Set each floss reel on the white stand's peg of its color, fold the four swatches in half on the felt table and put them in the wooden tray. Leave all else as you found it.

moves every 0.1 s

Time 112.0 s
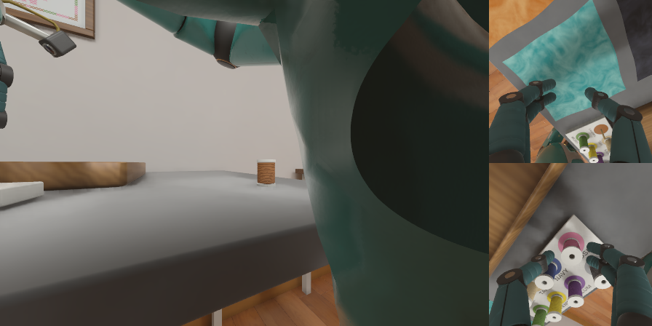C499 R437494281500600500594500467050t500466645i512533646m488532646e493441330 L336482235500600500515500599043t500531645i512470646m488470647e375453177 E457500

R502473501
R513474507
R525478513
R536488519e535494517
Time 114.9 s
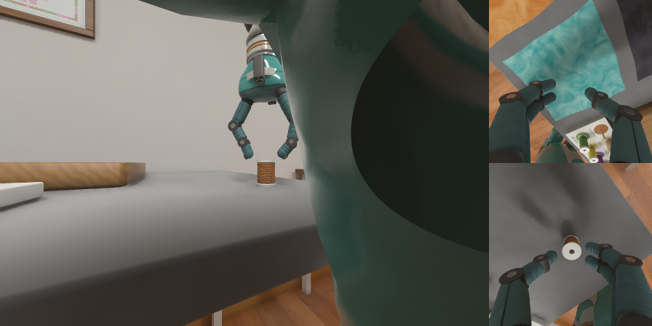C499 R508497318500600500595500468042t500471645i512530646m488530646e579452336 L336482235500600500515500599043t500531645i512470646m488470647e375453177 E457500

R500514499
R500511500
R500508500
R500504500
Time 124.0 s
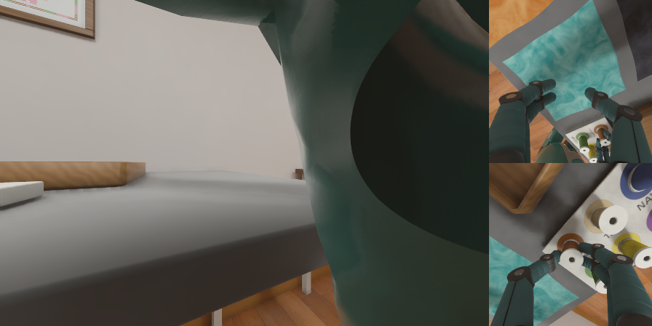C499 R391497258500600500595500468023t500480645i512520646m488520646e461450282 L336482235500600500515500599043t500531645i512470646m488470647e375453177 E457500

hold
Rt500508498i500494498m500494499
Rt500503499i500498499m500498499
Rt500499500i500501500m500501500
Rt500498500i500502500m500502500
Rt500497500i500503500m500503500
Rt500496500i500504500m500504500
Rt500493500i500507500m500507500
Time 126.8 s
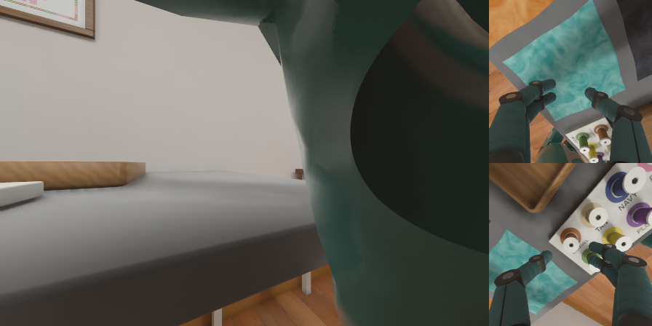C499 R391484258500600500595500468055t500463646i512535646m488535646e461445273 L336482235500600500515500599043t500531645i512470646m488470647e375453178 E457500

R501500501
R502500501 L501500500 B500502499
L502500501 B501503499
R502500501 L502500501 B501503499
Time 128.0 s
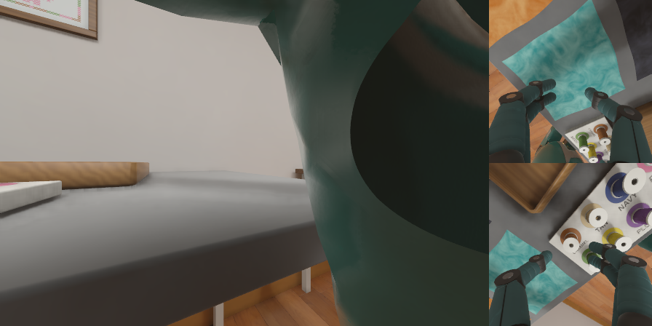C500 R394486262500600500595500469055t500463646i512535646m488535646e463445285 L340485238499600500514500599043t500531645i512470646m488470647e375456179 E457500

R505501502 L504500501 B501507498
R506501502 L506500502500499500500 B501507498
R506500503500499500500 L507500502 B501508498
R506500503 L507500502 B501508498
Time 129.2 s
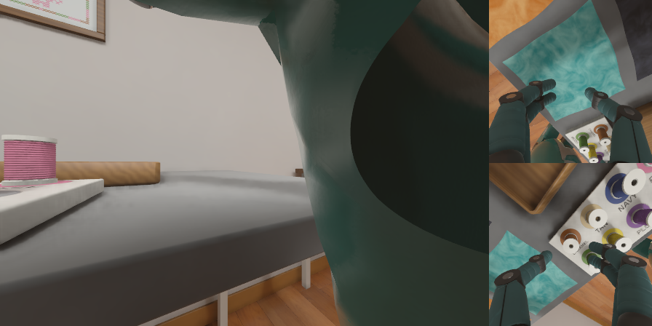C500 R405480266500600500596500472055t500463646i512535646m488535646e470436300 L351478241499600500512500599043t500531645i512470646m488470647e377449178 E457500

R508500504 L509500502 B502512497
R509500504 L509500503500499499500 B502512497
R510500505500499500500 L510500504 B502512497
R510500505 L511500503 B502513496
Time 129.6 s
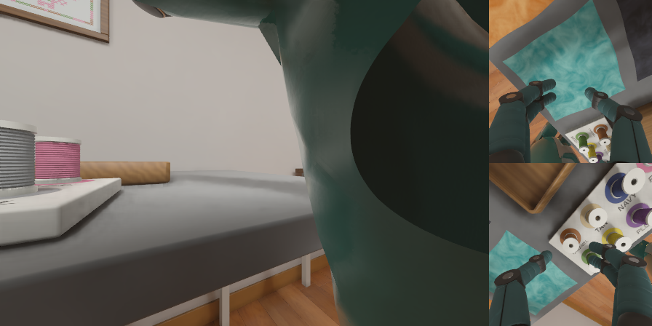C500 R406481268500600500596500472055t500463646i512535646m488535646e469437304 L352480243500600500511500599043t500531645i512470646m488470647e374451178 E457500

R509500505 L510500503500499500500 B502513496
R509501505 L510500504 B502513496
R510500505500499500500 L511500504 B502514497
R511500505 L511500504500499500500 B502514497
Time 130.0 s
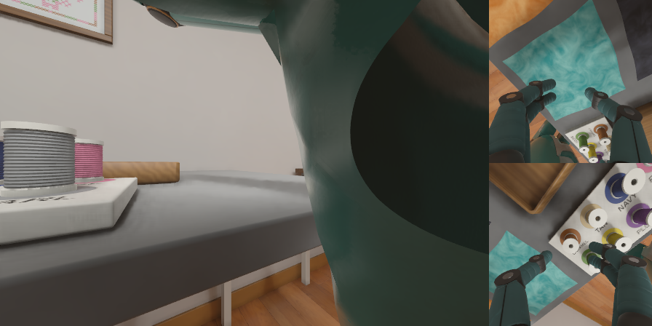C500 R414483269500600500596501473055t500463646i512535646m488535646e476438307 L361481243500600500510500599043t500531645i512470646m488470647e377452176 E457500

R510500505500499500500 L510500503 B502514496
R510500506 L511500504 B502514496
R511499506499499499500 L512500504500499500500 B502515496
R511500506 L512500504 B502515496
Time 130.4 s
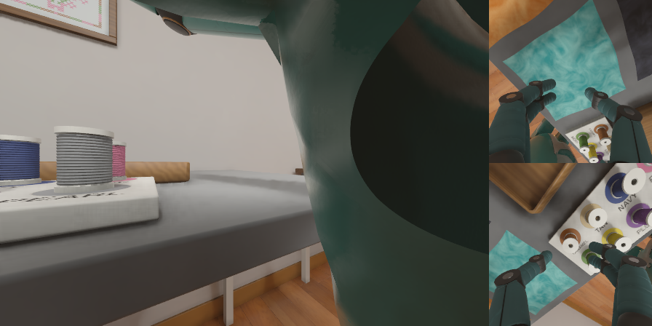C500 R416482271500600500596500474055t500463646i512535646m488535646e477436311 L363480244499600500509500600043t500531645i512470646m488470647e374451176 E457500

R511500506500499500500 L511500504500499500500 B502515496
R511500506500499500500e510495509 L512500505 B502516496
R511500506e509495508 L512500504500499500500 B503516495
R511500506500499500500e509498510 L512500504 B503516495
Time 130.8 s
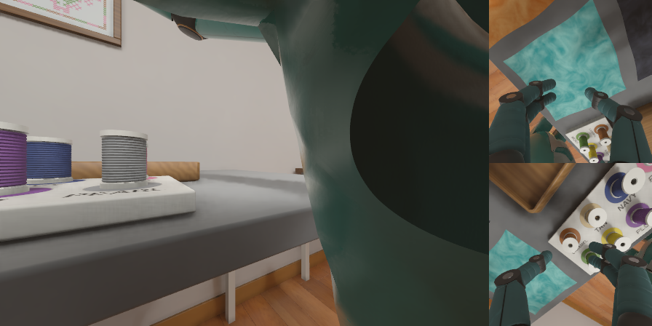C500 R421485272500600500597500475055t500463646i512535646m488535646e482438315 L369483245499600500507500600043t500531645i512470646m488470647e375453176 E457500

R512500507 L512500505500499499500 B502516496
R512500507500499500500 L513500506 B502516496
R512500506 L513500504500499500500 B502516495
R512500507500499499500 L513500505 B503517495
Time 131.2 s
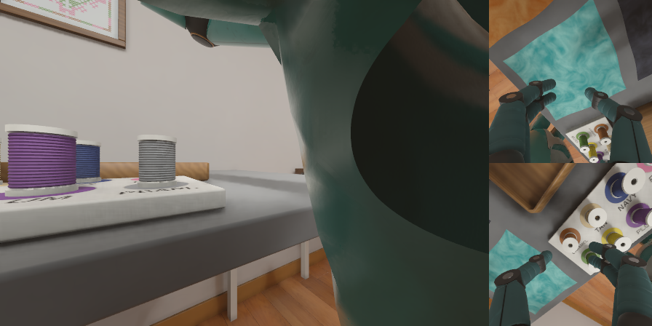C500 R425480278499600500597501477055t500463646i512535646m488535646e484433323 L373478250500600500506500600043t500531645i512470646m488470647e374448181 E457500

R512500507500499499500 L513500506500499500500 B503517495
R511500507 L512500505 B503517496
R512500507500499500500 L513500505500499500500e501495504 B502517496
R513499507 L513500505 B502517495
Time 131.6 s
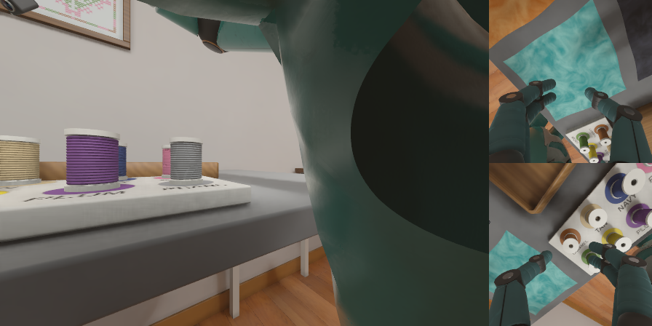C500 R427483281500600500597500477055t500463646i512535646m488535646e485436326 L375481252499600500505500600043t500531645i512470646m488470647e370450183 E457500

R513500507500499500500 L513500505500499500500 B502517495
R512500507500499500500 L513500506 B503518495
R512500507500499499500 L513500506500499499500 B503518495
R511500507500499499500 L513500505500499499500 B503517495
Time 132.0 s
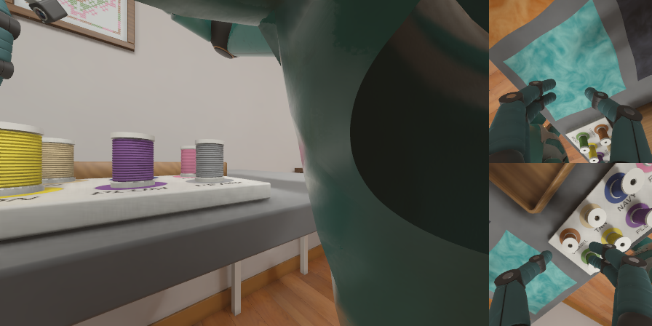C500 R436480283500600500598500479055t500463646i512535646m488535646e493433329 L385478253500600500503500600043t500531645i512470646m488470647e374446185 E457500

R512500508500498500500 L514500506500499500500 B502517496
R513500508 L514500507 B502518496
R512500507 L513500505500499500500 B503518495
R511500507500499499500 L512500505500498500500 B503518495
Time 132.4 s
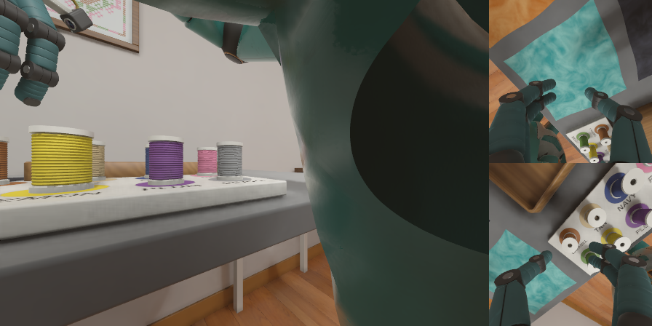C500 R441482287499600500598501481055t500463646i512535646m488535646e498436334 L390480257499600500502500600043t500531645i512470646m488470647e374448189 E457500

R512500509 L513500507 B503517495
R513500508500499500500 L514500506 B503517495
R512500508 L514500506500499500500 B502517495
R512500508500499500500 L513500506 B502518495
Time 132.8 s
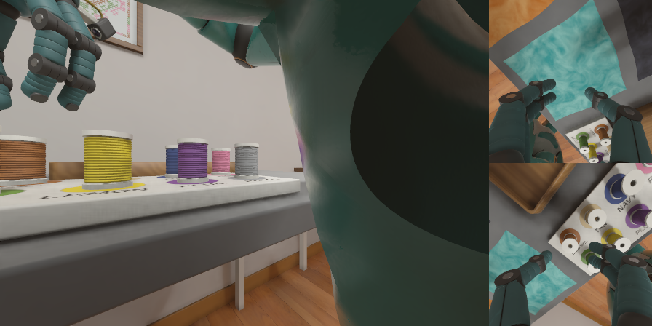C500 R447481292500600500599500483055t500463646i512535646m488535646e503436339 L397479261499600500500500600043t500531645i512470646m488470647e374446195 E457500

R512500507 L512500506500499500500 B503518495
R512500508500499500500 L513500506 B503518496
R512500509 L513500506500499499500 B503517496
R512499508500499499500 L513500506 B502517495
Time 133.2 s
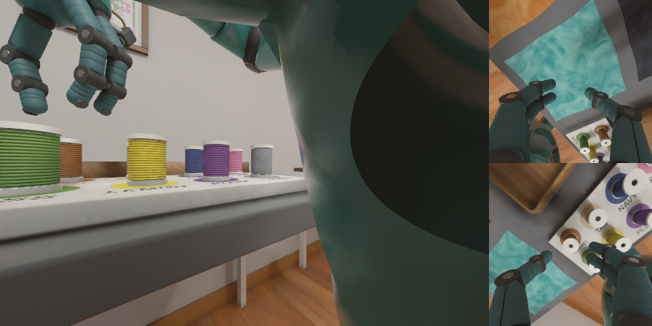C500 R452483292499600500599501484055t500463646i512535646m488535646e509438338 L402481259500600500498500600043t500531645i512470646m488470647e375447195 E457500

R512500507e513498504 L513500506500499500500 B502517495
R511500507500499500500 L512500506500499500500 B502517495
R511500508 L512500506500499500500 B503517495
R511500508500499500500 L512500507500499500500 B503517496
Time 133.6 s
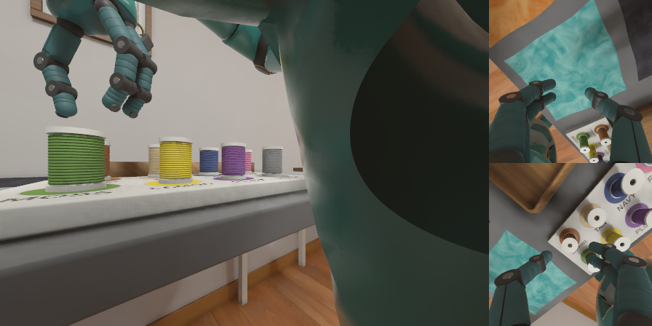C500 R457481296500600500599500486055t500463646i512535646m488535646e515436341 L408479263500600500497500600043t500531645i512470646m488470647e375445201 E457500

R511500508 L513500507500499500500 B503517496
R511500508500499500500 L512500506e503494508 B502516495
R511500508500499500500 L512500506500499500500e503494508 B502516495
R511500507 L512500506 B502516496
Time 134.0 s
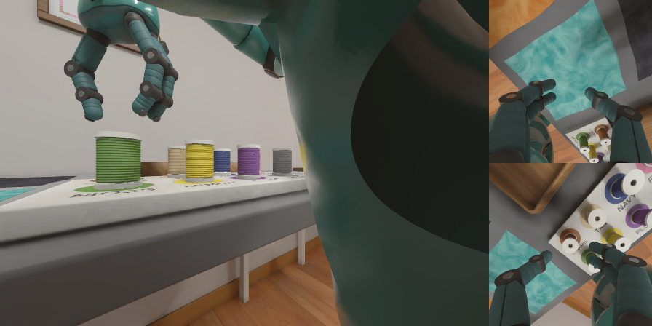C500 R464488298499600500599501487055t500463646i512535646m488535646e522443342 L415486265499600500495500600043t500531645i512470646m488470647e378449204 E457500

R510500507500499499500 L512500506500499500500 B503516496
R510500507500498499500 L511500506 B503516496
R510500508 L511500506500499500500 B502516496
R510500508 L511500506 B502515496
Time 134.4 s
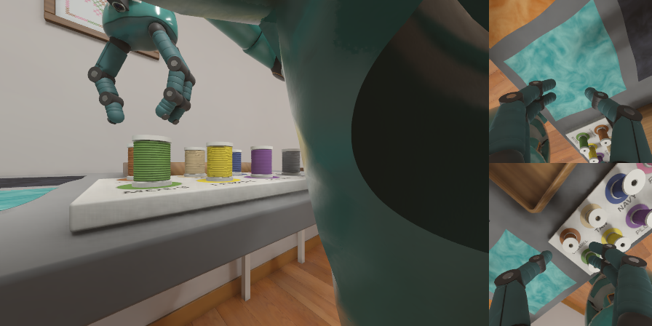C500 R467484302500600500599500489055t500463646i512535646m488535646e526441344 L418482268499600500494500600043t500531645i512470646m488470647e378444209 E457500

R510499507500499500500 L511500505500499500500 B502515496
R510500508 L511500506 B502514496
R509500507 L510500506 B502514496
R509500507 L510500506501499499500 B502514496
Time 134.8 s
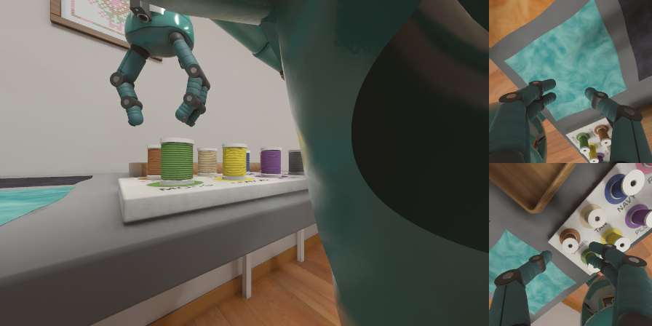C500 R471483311500600500599500490055t500463646i512535646m488535646e531441351 L423481276499600500493500600043t500531645i512470646m488470647e379442220 E457500

R509500507500499500500 L510500505 B502514496
R509500506 L510500505500499500500 B502514496
R509500506500499500500 L510500506 B502513496
R508500507 L509500505 B502513496
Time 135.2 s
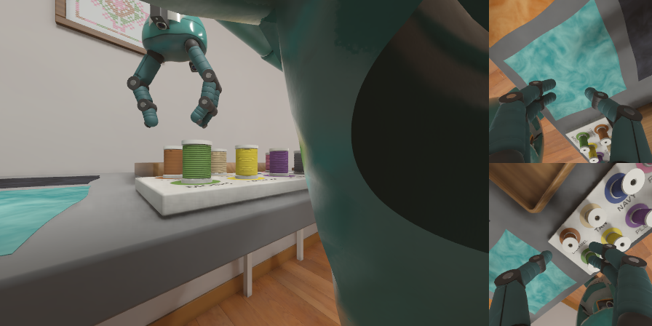C500 R477480310500600500600500492055t500463646i512535646m488535646e539440348 L430478274499600500491500600043t500531645i512470646m488470647e384439219 E457500

R508500507500499500500 L509500505500499500500 B502513497
R508500506 L509500505 B502512497
R508500506 L508500505500499500500 B502512497
R508500506 L508500505 B502512497
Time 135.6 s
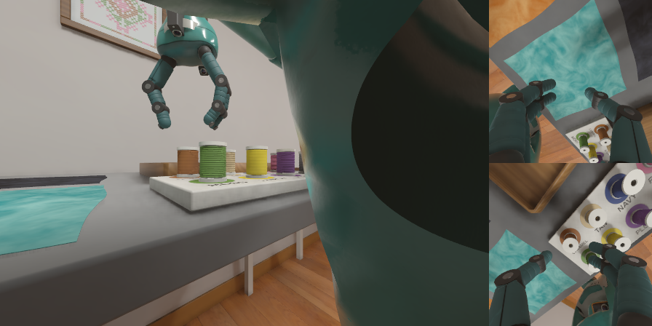C499 R479481313500600500600500492055t500463646i512535646m488535646e543442348 L432479277499600500490500600043t500531645i512470646m488470647e384439223 E457500

R507500505500499500500 L508500504 B502511497
R506500505 L508500504500499500500 B501511497
R507500506 L508500505 B501510497
R506500505500499500500 L507500504 B501510497
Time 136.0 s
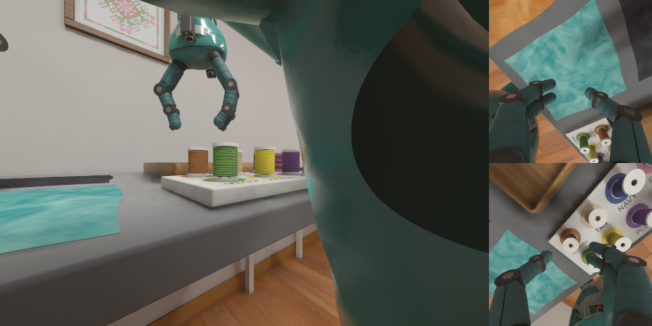C500 R485484318500600500600500493055t500463646i512535646m488535646e549446351 L438482282499600500489500599043t500531645i512470646m488470647e388442229 E457500

R506500505 L507500504 B502510497
R506500505 L507500504 B502509497
R505500505 L506500504500499500500 B501509498
R505500505 L506500504 B501509498
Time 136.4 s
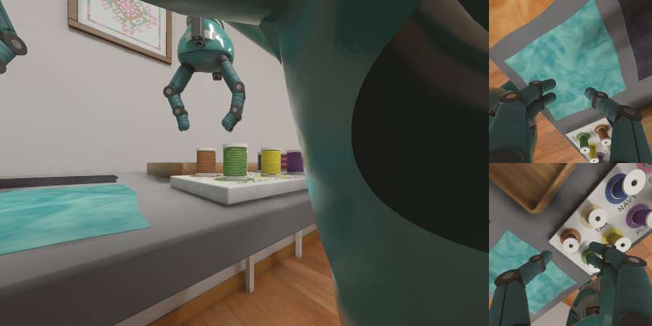C499 R485482317500600500600500494055t500463646i512535646m488535646e550444348 L439480280499600500488500599043t500531645i512470646m488470647e388438228 E457500

R505500504500499500500 L506500503 B501508498
R505500504 L505500503 B501507498
R505500504 L505500504 B501507498
R505500503 L505500503500499500500 B501507498
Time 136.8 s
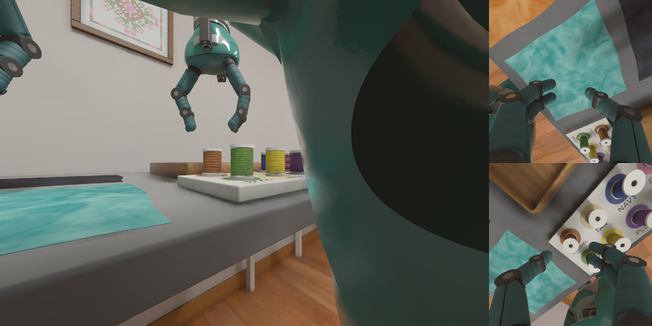C499 R487480317500600500600500495055t500463646i512535646m488535646e552443345 L440478280499600500488500599043t500531645i512470646m488470647e388437230 E457500

R503500503 L504500503 B501507498
R503500503 L504500503 B501506498
R503500503 L504500502 B501505499
R504500503500499500500 L504500502 B501505499
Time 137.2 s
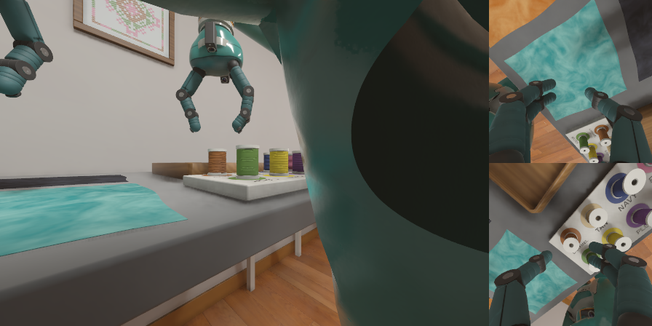C500 R484478318500600500600500496055t500463646i512535646m488535646e550441346 L439477281499600500487500599043t500531645i512470646m488470647e387434231 E457500

R503500502 L503500502 B501505499
R502500502 L502500502 B500504499
R502500502 L502500501 B500503499
R503500502 L503500501 B500503499
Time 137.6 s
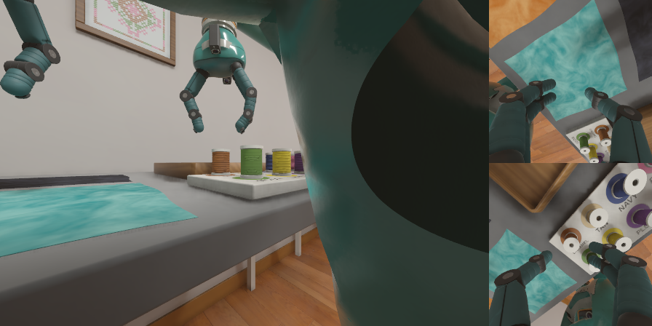C499 R490481320500600500600500496055t500463646i512535646m488535646e557445346 L444480283499600500487500599043t500531645i512470646m488470647e392437233 E457500

L502500501 B501503499
R501500501 L501500501
L501500501 B500502499
L502500501500499500500
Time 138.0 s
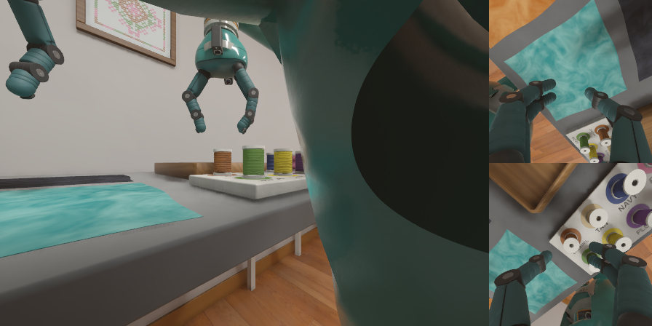C500 R491481326500600500600500494055t500463646i512535646m488535646e558445350 L445479289499600500489500599043t500531645i512470646m488470647e391437240 E457500

R501500500 Le501496498
Re502497498
hold
hold
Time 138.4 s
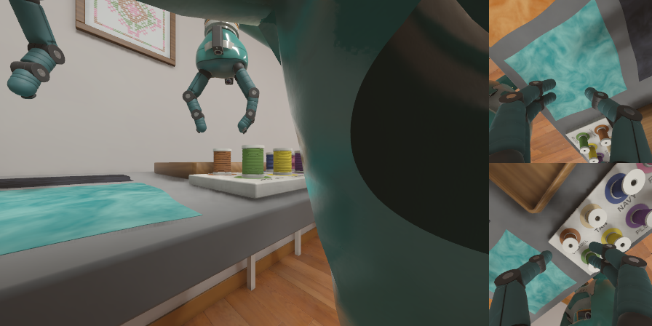C500 R491481326500600500600500494055t500463646i512535646m488535646e559444349 L445479289499600500488500599043t500531645i512470646m488470647e391436240 E457500

hold
E508504
E531517
E564535
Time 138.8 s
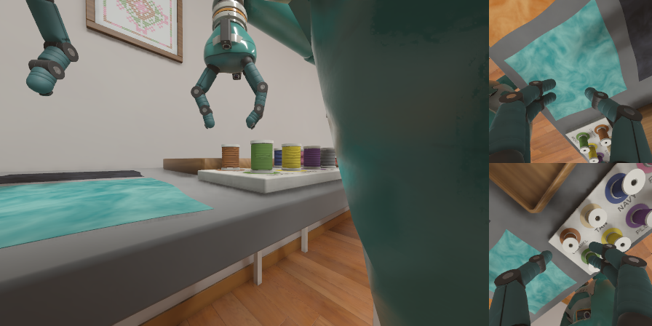C501 R495481326500600500600500491055t500463646i512535646m488535646e563443347 L447479291499600500492500600043t500531645i512470646m488470647e392435244 E460501

E595552
E615562
E619564
E605556
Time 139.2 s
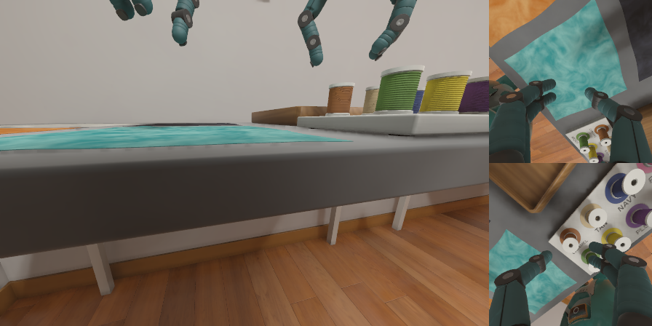C515 R535476316500600500587500450055t500463646i512535646m488535646e606439306 L477474303499600500533500594043t500531645i512470646m488470647e407431283 E485515

E575540
hold
hold
hold
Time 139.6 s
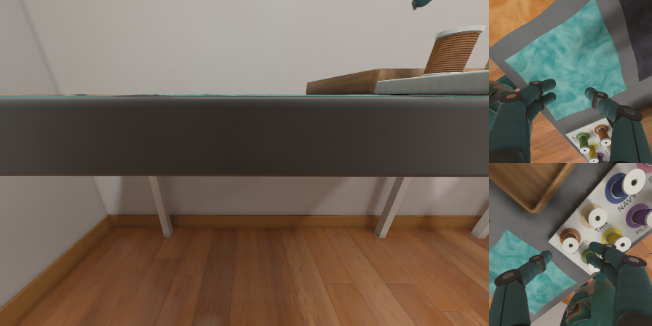C523 R556473302500600500571500430055t500463646i512535646m488535646e622436276 L497471305499600500556500583043t500531645i512470646m488470647e424428303 E500523

hold
hold
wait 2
R497500500500502500500 L498500500500499500500t500506500i500494500m500494500
R493500500500504500500 L495501500500497500500
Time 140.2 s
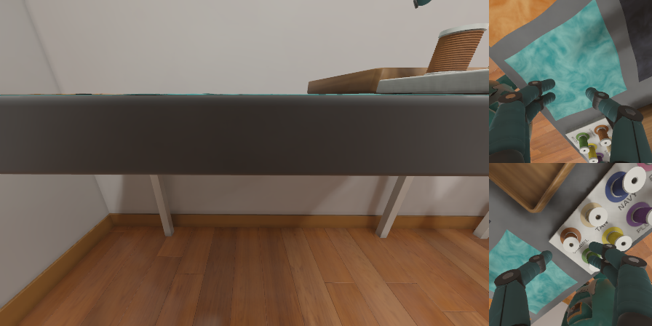C523 R556473302500600500570500429055t500463646i512535646m488535646e622436275 L497471305499600500556500583046t500532645i512469646m488469647e424428304 E500523

R489500500500507500500 L491501500500495500500t500505500
R485500501500509500500 L488502499500493500500
R481501501500512500500 L486502499500491500500
R478501501500514500500 L484502499500490500500
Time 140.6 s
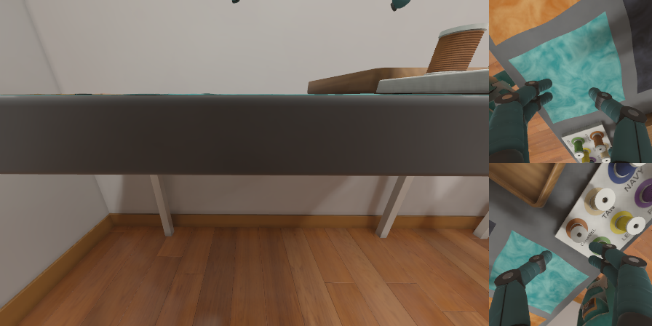C523 R548473302500600500558500418055t500463646i512535646m488535646e618434280 L491472305499600500546500589055t500536645i512465646m488465647e419428303 E500523

R476500501500515500500 L482502499500489500500
R474500501500516500500 L480502499500489500500
R474501501500516500500 L480503499500489500500
R474501501500516500500e479490514 L481504499500488500500
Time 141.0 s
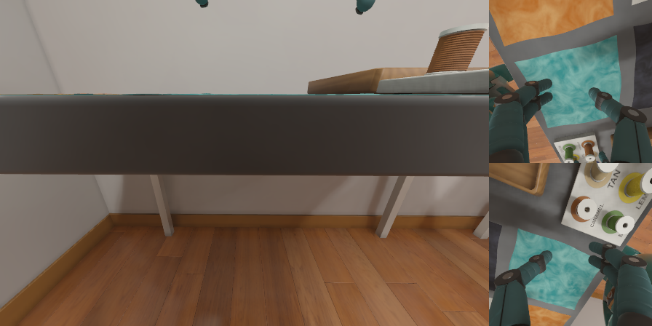C523 R537473303500600500537500407055t500463646i512535646m488535646e610432288 L483473304500600501530500595055t500537645i512465646m488465647e411428299 E500523

R474501501500516500500 L482506500500488500500
R475502500500516500500 L483509500500488500500
R477506500500515500500 L486512500500489500500
R480510501500514500500 L491513500500490500500
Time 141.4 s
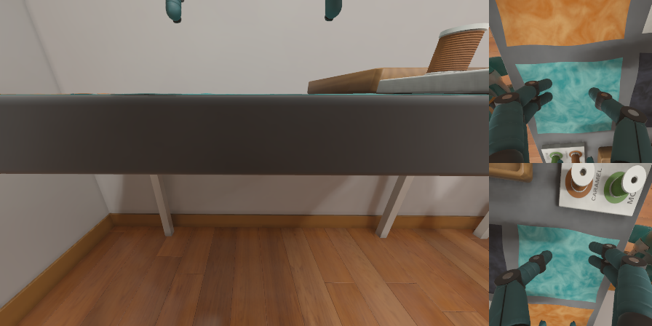C523 R527475303501600500514500401055t500463646i512535646m488535646e601428294 L476477304500600501513500599055t500537645i512465646m488465647e404430296 E500523

R486513501500512500500 L495513500500491500500
R492513500500510500500 L497512500499492500500
R497511500500508501500 L499509499500494500500
R499509500500505501500 L500507500500496500500
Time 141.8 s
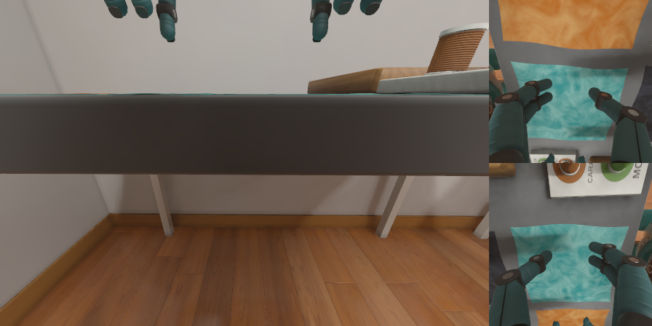C523 R523480303500600500500500400055t500463646i512535646m488535646e597429296 L475482304500600500502500600055t500537645i512465646m488465647e402432296 E500523

R500505500500503500500
R500501500 L500501500
hold
hold
R501502500 L500502500
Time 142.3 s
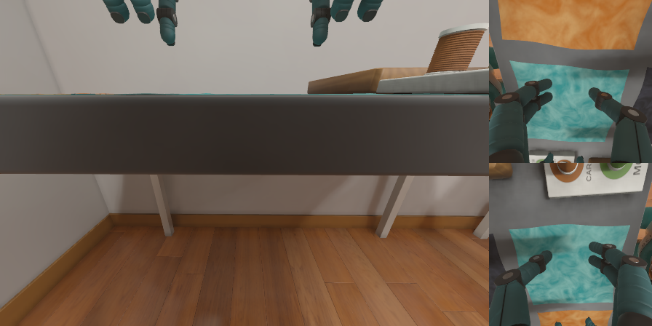C523 R523481303500600500498500400055t500463646i512535646m488535646e597429296 L475482304500600500502500600055t500537645i512465646m488465647e402432296 E500523

R502505500 L500505500
R503509500500499500500 L500509499e499501500
R503511500 L501511499e499501500
R503513500 L501513500500499500500
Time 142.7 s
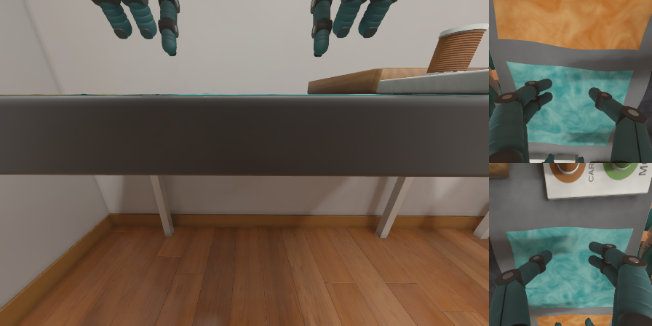C523 R524484303500600500499500400055t500463646i512535646m488535646e598431296 L475485303500600500502500600055t500537645i512465646m488465647e401433296 E500523

R503515500 L501515500
R502516500 L500516499
R501515500500499500500e503502500 L500515499
R500512499e500502501 L500512500
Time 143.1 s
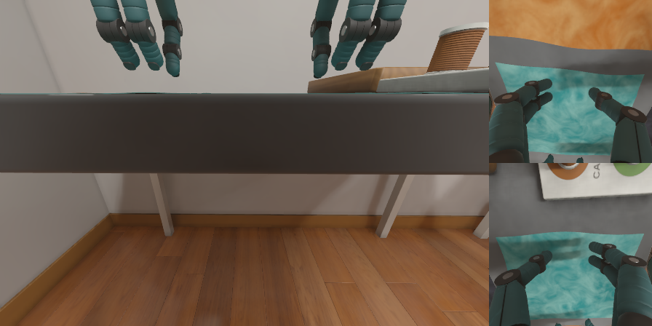C523 R525490303500600500499500400055t500463646i512535646m488535646e599433297 L475492303500600500501500600055t500537645i512465646m488465647e401436297 E500523

R500509500 L500509500
R500507500 L500507500
R500504500 L500505500500499500500
R500502500
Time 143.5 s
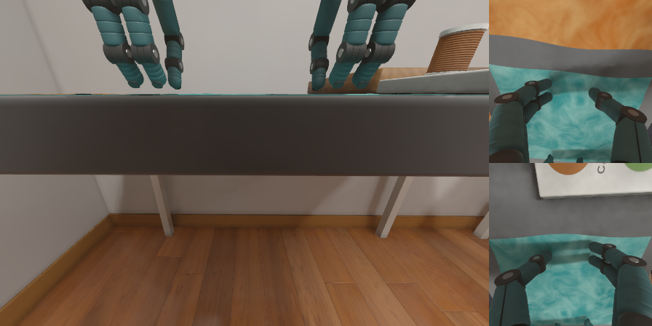C523 R525494303500600500500500400055t500463646i512535646m488535646e599435298 L475496303500600500500500600055t500537645i512465646m488465647e401437298 E500523

hold
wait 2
R500500500
R500501500 L500501501
R500502500 L500502501
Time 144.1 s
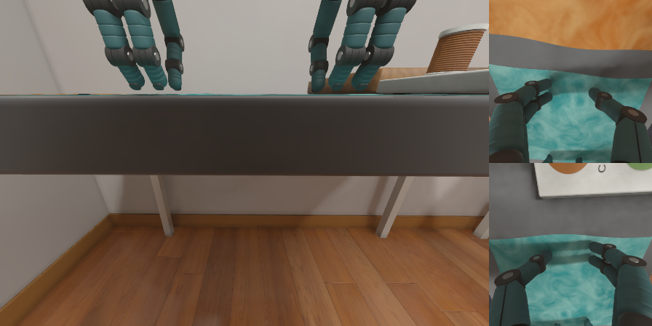C523 R525495303500600500500500400055t500463646i512535646m488535646e599435298 L475496303500600500500500600055t500537645i512465646m488465647e401437298 E500523

R500503500 L500503500
R500503500 L500503500
R500503500 L500503500
R500503500
